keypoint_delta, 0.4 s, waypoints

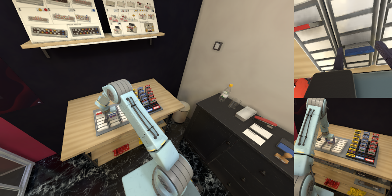R -336 680 545, -7 99 15, 89 -1 46, 72. Base. Camera 739, 0 65 76, 100 0 0

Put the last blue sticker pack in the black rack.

R504496502514500507486500493 B500501500
